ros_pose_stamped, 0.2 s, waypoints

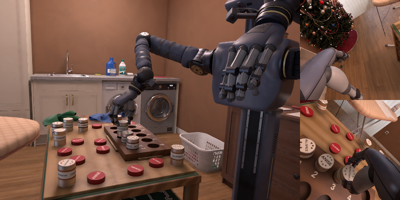R 468 -306 98, 0 0 -100, 98 -20 0, 36, tips 15 21 124, 24 71 125, 6 72 125, -10 42 56, -22 42 51. L 545 225 292, 0 0 -100, -100 0 0, 96, tips 15 12 123, 21 -106 124, 4 -106 125, -13 -107 122, -28 -104 102. Base. Camera 956 428 334, -64 -75 -16, -76 65 4
right_pose: {position: {x: 0.4679, y: -0.3060, z: 0.0980}, orientation: {x: 0.776, y: 0.631, z: -0.001, w: 0.000}}
right_gripper: {position: 0.0358}
right_thumb: {thumb_x: 0.0148, thumb_y: 0.0208, thumb_z: 0.1243}
right_index: {index_x: 0.0242, index_y: 0.0713, index_z: 0.1253}
right_middle: {middle_x: 0.0058, middle_y: 0.0720, middle_z: 0.1250}
right_ring: {ring_x: -0.0100, ring_y: 0.0421, ring_z: 0.0562}
right_little: {little_x: -0.0217, little_y: 0.0416, little_z: 0.0511}
left_pose: {position: {x: 0.5448, y: 0.2251, z: 0.2918}, orientation: {x: 0.707, y: -0.707, z: 0.000, w: 0.000}}
left_gripper: {position: 0.0960}
left_thumb: {thumb_x: 0.0151, thumb_y: 0.0120, thumb_z: 0.1231}
left_index: {index_x: 0.0211, index_y: -0.1057, index_z: 0.1242}
left_middle: {middle_x: 0.0040, middle_y: -0.1062, middle_z: 0.1253}
left_ring: {ring_x: -0.0125, ring_y: -0.1069, ring_z: 0.1216}
left_little: {little_x: -0.0281, little_y: -0.1044, little_z: 0.1022}
base: {forward: 0.0000, left: 0.0000, turn_left: 0.000}

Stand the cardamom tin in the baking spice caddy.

right_pose: {position: {x: 0.4674, y: -0.3047, z: 0.0948}, orientation: {x: 0.776, y: 0.631, z: -0.002, w: 0.000}}
right_gripper: {position: 0.0211}
right_thumb: {thumb_x: 0.0199, thumb_y: 0.0636, thumb_z: 0.1061}
right_index: {index_x: 0.0214, index_y: 0.0464, index_z: 0.1173}
right_middle: {middle_x: 0.0054, middle_y: 0.0500, middle_z: 0.1160}
right_ring: {ring_x: -0.0105, ring_y: 0.0417, ring_z: 0.0567}
right_little: {little_x: -0.0213, little_y: 0.0415, little_z: 0.0510}
left_pose: {position: {x: 0.5449, y: 0.2253, z: 0.2917}, orientation: {x: 0.707, y: -0.707, z: 0.000, w: 0.000}}
base: {forward: -0.0001, left: 0.0000, turn_left: 0.000}
